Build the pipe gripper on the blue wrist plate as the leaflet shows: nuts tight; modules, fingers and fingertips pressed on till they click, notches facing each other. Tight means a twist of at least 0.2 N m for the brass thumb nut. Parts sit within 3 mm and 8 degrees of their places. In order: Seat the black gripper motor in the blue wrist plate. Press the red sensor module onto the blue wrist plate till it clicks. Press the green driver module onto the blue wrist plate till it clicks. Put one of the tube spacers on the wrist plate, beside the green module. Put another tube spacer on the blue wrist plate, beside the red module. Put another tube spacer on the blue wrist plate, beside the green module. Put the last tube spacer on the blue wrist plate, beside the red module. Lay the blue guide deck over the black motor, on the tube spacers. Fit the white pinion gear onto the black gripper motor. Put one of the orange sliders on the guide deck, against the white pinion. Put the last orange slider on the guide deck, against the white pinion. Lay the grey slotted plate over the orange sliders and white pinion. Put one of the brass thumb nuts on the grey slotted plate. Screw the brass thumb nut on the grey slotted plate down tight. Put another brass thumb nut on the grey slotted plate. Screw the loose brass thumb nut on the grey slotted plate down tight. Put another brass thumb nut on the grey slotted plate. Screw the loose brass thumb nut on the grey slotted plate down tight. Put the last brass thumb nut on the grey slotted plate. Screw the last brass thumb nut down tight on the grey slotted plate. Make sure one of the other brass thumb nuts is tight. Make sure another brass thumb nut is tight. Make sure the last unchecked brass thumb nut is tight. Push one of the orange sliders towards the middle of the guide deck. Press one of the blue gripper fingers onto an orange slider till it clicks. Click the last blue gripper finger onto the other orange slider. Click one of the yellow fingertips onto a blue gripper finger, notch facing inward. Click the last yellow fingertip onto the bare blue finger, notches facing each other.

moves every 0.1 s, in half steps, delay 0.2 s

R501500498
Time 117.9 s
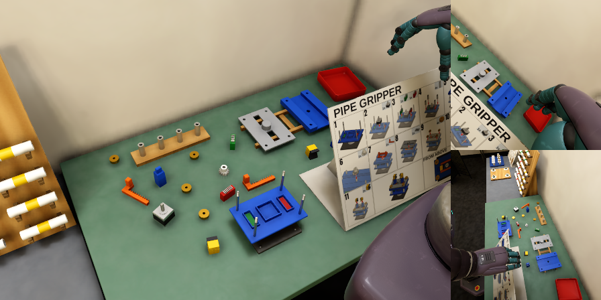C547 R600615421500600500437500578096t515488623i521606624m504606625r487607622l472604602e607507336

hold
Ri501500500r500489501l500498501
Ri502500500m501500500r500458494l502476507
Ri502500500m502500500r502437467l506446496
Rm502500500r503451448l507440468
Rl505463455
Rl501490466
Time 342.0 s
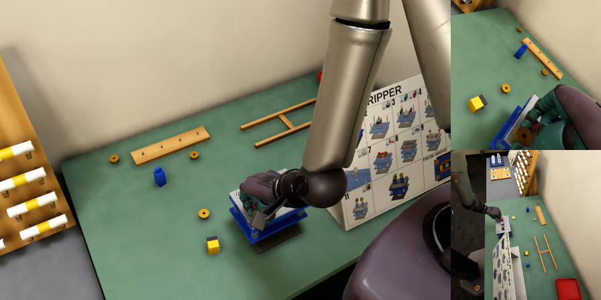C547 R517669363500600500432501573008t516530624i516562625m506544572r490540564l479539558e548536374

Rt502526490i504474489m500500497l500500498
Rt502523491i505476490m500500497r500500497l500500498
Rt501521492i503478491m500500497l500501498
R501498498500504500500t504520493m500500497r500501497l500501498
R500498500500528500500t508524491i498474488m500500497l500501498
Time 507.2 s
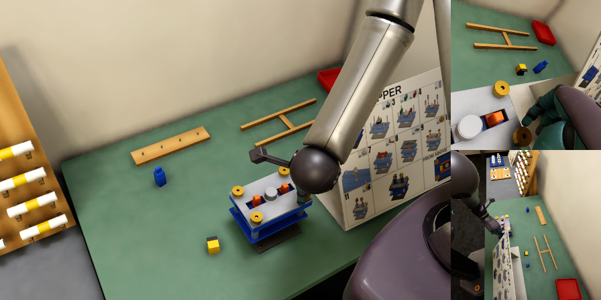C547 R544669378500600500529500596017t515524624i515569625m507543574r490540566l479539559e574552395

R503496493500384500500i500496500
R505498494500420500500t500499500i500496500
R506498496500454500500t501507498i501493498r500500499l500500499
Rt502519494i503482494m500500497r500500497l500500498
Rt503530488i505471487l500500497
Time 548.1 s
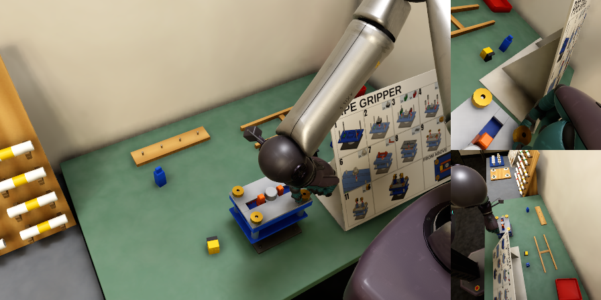C547 R544670378500600500578500563009t515531624i515563625m507545563r490543556l478542551e574559398

R501498498498528499500
R501498498500538500500
R501498498500542500500e509516509
R501498498500544500500
R501498498500544500500
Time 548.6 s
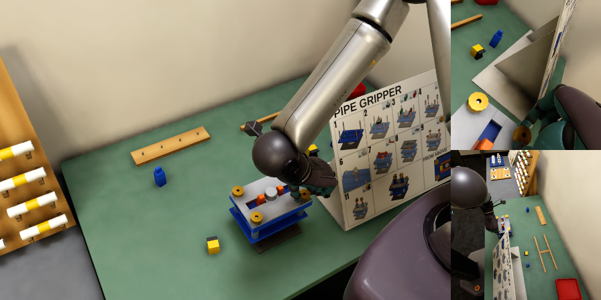C547 R544670378500600500586500551009t515531624i515563625m507545563r490543556l478542551e574560399

R501498498500544500500
R501498498500544500500
R501498498500544500500
R501498498499542502500
R501498498499532502500
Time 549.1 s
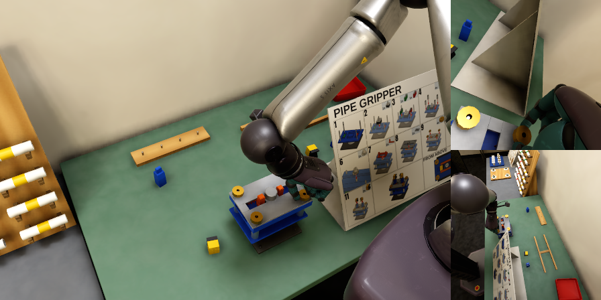C547 R544670378500600500597500523009t515531624i515563625m507545563r490543556l478542551e576562400

hold
R501498498500508500500
hold
hold
R501498498500514500500t503527489i505471487
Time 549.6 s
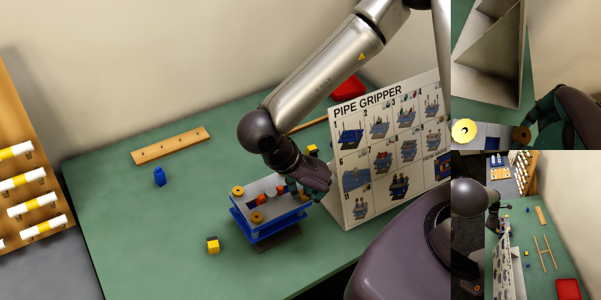C547 R544670378500600500600500507009t515531624i515563625m507545563r490543556l478542551e578563401

R501498498500528500500t505536483i508464481e515510505
R501498498500538500500t505537482i507463479
R503498499500542500500t506538482i507461479
R501498498500544500500
R501498498500546500500t506538481i508462479
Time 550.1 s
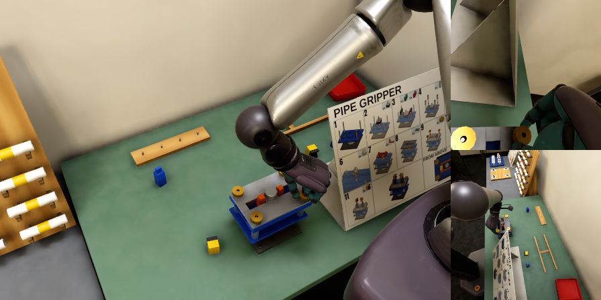C547 R544670378500600500600500493008t515531624i516563625m507545563r490543556l478542551e580564401

R501498498500546500500
R501498498499544502500
R501498498499544502500
R501498498500542500500
R501498498500532500500
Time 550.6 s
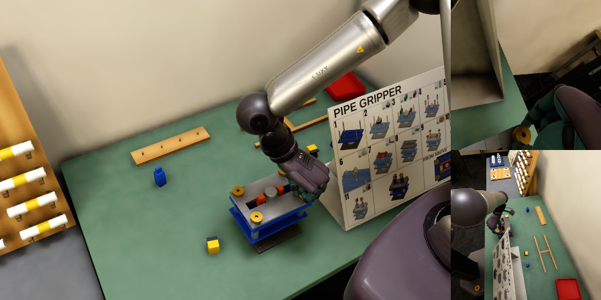C547 R544670378500600500593500463008t515531624i515563625m507545563r490543556l478542551e584566402

Re514508502
hold
hold
hold
hold
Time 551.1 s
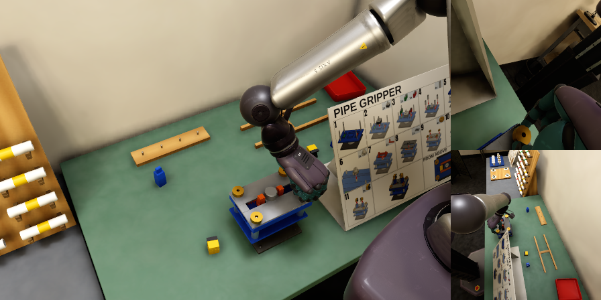C547 R544670378500600500585500448008t515531624i515563625m507545563r490543556l478542551e588567402

hold
hold
R503498497
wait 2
R503496497500510500500
R503496497500520500500
R503496497500528500500
R503498497500532500500
R503498497500532500500
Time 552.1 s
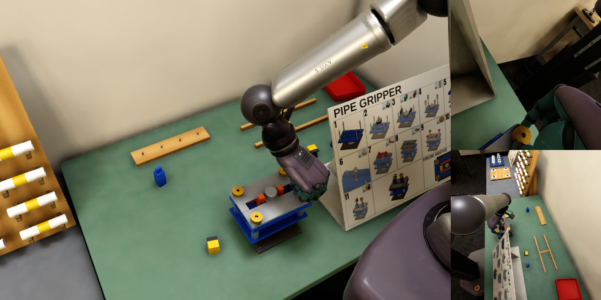C547 R544670377500600500583500445008t515531624i515562625m507545563r490543556l478542551e589567402

R503498497500530500500
R503496499500522500500
R503496499500514500500
hold
hold
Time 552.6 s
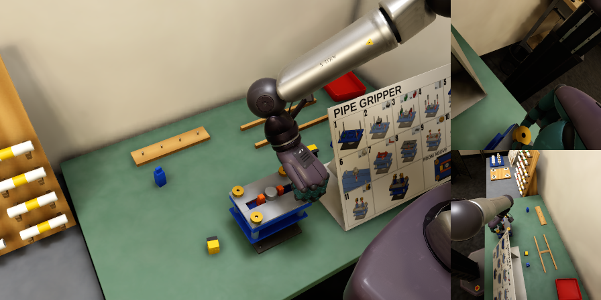C547 R544670377500600500571500429008t515531624i515562625m507545563r490543556l478542551e593567402

hold
Rt502521493i504479492
Rt501500500i500499500
Rt500498500i500502500
R501498498t500497500i499504500
Rt500494500i500507500m500500502r500499502l500499501
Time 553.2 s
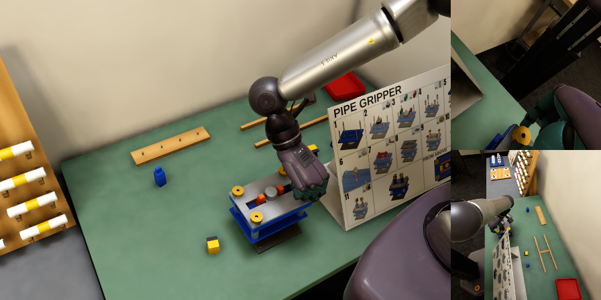C547 R544669377500600500569500428011t515529624i516564625m507545563r490543556l478542551e593567402

R501500498t500494500m500499507r500496503l501498505
Rt500497500i500502500m499498507r500499505l500499503
Rm499499507r500499503l501497503
Rt500501500m500500505r500501505l501498503
Rm500500502
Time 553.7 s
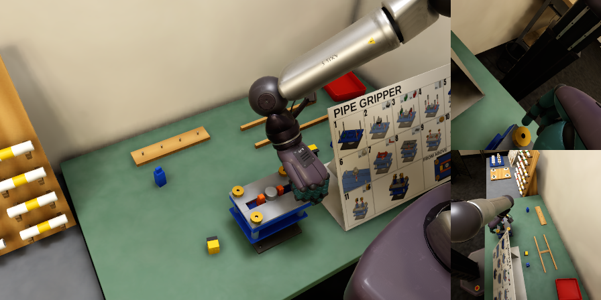C547 R544669377500600500569500427019t515522624i515570625m506543570r490541560l478540555e593567402

Rm500500502r500501503l500500502
Rr500500502
Rl500500501
Rr500499501l500500501
Rr500499501
R501498498500488500500t500503500i500497500l500501501
R501498498500466500500t501507499i501493499m500500498r500500499l501501499
R501498498500436500500t500502500i500497500m500501500r499500500l501500500
